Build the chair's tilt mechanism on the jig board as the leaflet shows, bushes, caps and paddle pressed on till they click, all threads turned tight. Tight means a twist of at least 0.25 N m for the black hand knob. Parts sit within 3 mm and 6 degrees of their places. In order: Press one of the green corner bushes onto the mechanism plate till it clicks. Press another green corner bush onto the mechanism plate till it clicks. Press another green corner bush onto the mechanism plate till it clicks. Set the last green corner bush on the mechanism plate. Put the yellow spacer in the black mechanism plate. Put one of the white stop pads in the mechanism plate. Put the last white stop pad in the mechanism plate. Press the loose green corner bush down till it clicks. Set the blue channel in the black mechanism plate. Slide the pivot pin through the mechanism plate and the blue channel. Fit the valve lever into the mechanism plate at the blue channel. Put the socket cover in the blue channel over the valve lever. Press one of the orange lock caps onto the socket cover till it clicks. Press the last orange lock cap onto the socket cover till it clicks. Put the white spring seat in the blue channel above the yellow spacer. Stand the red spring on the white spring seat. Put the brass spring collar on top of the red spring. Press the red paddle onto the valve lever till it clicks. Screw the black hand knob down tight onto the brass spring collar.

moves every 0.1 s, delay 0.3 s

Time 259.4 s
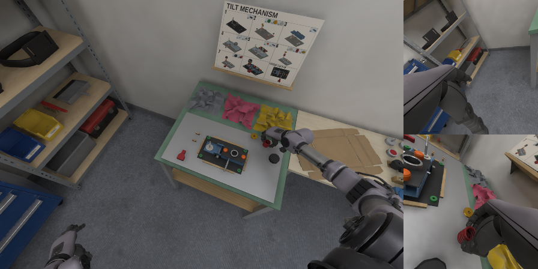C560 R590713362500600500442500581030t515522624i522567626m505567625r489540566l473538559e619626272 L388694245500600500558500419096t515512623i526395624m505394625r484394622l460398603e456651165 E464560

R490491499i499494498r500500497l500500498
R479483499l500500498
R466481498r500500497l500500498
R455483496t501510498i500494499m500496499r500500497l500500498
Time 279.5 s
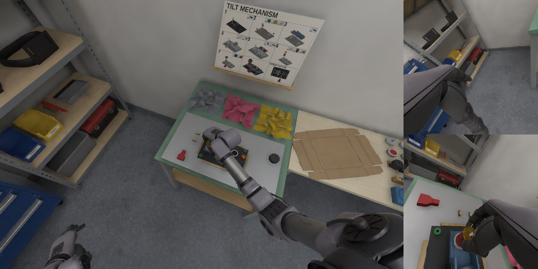C560 R510703355499600502442497581029t515523624i522566626m505570625r488543556l472540551e560651262 L388694245500600500558500419096t515512623i526395624m505394625r484394622l460398603e456651165 E464560

R500498501
hold
R500502501
R500503501
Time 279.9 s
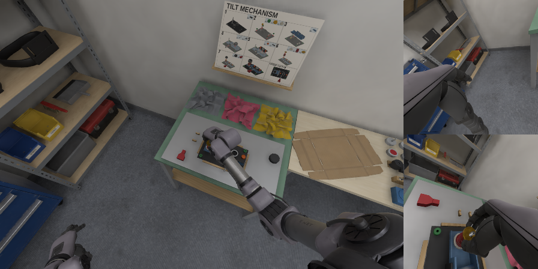C560 R510702355499600502442498581029t515523624i522566626m505570625r488543556l472540551e560652262 L388694245500600500558500419096t515512623i526395624m505394625r484394622l460398603e456651165 E464560

R500503501
hold
hold
R500499500
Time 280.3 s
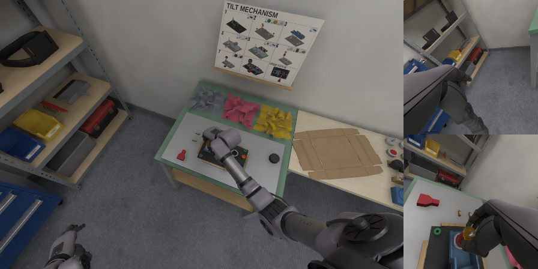C560 R510703355499600502442498581029t515523624i522566626m505570625r488543556l472540551e560651262 L388694245500600500558500419096t515512623i526395624m505394625r484394622l460398603e456651165 E464560

R500497500
hold
R499499500
R499502500
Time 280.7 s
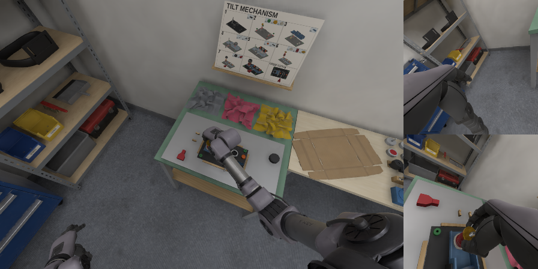C560 R510703355499600502442498581029t515523624i522566626m505569625r488543556l472540551e560651262 L388694245500600500558500419096t515512623i526395624m505394625r484394622l460398603e456651165 E464560

R499503500
R500502500
R500502500
hold
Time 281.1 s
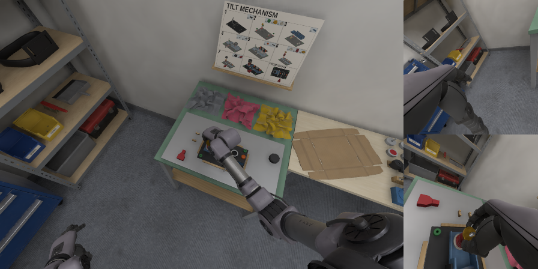C560 R509702355499600502442498581029t515523624i522566626m505570625r488543556l472540551e559651262 L388694245500600500558500419096t515512623i526395624m505394625r484394622l460398603e456651165 E464560

hold
R500499500
R500497500
R500498499
R501499499
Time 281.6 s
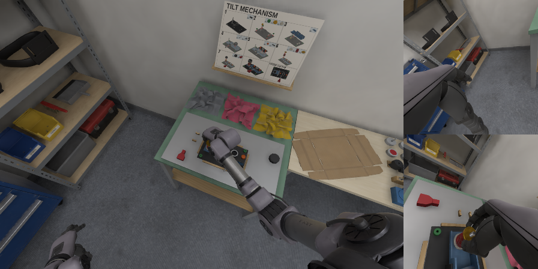C560 R509703355499600502442497581029t515523624i522566626m505569625r488543556l472540551e560651262 L388694245500600500558500419096t515512623i526395624m505394625r484394622l460398603e456651165 E464560

R501502499
R500504500
hold
hold
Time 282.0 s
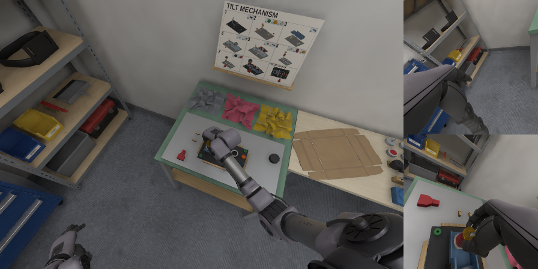C560 R510702355499600502442498581029t515523624i522566626m505570625r488543556l472540551e560652262 L388694245500600500558500419096t515512623i526395624m505394625r484394622l460398603e456651165 E464560

hold
R500499500
R500497500
hold
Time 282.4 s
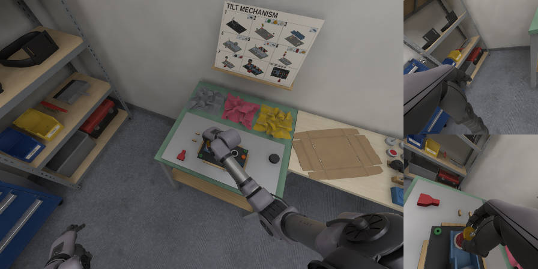C560 R510703355499600502442498581029t515523624i522566626m505570625r488543556l472540551e560652262 L388694245500600500558500419096t515512623i526395624m505394625r484394622l460398603e456651165 E464560

R501499500
R501502500
R501504500
hold
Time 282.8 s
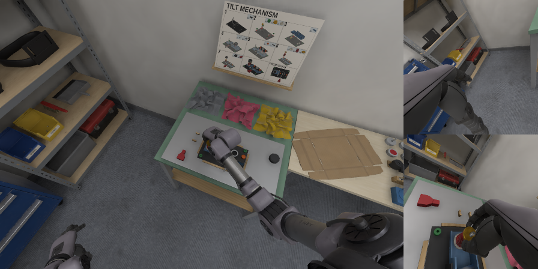C560 R510702355499600502442498581029t515523624i522566626m505570625r488543556l472540551e560652262 L388694245500600500558500419096t515512623i526395624m505394625r484394622l460398603e456651165 E464560

hold
R500499500
R500497500
hold
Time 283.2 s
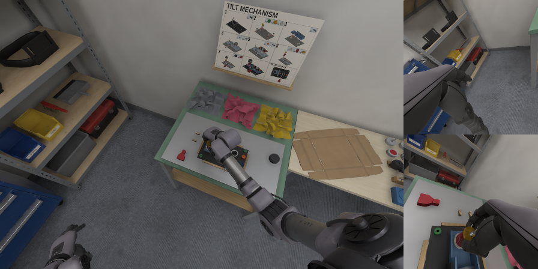C560 R510703355499600502442497581029t515524624i522566626m505570625r488543556l472540551e560652262 L388694245500600500558500419096t515512623i526395624m505394625r484394622l460398603e456651165 E464560

R501499499
R501502499
R501504499
Rt501512497i500494498m500492497
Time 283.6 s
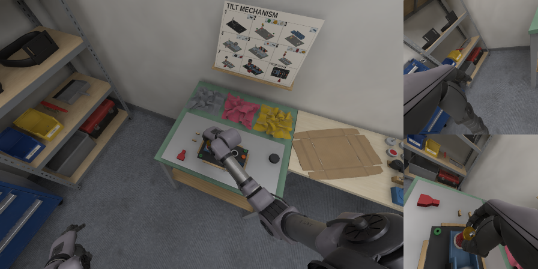C560 R510702355499600502442498581029t515524624i522566626m505570625r488543556l472540551e560652262 L388694245500600500558500419096t515512623i526395624m505394625r484394622l460398603e456651165 E464560

hold
hold
R500499500
R500497500
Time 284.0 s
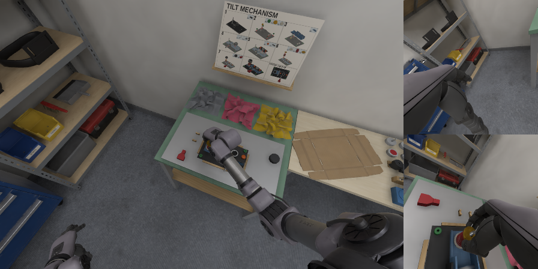C560 R510703354499600502442497581029t515524624i522567626m505570625r488543556l472540551e560652262 L388694245500600500558500419096t515512623i526395624m505394625r484394622l460398603e456651165 E464560

hold
R499499499
R499502499
R500503499
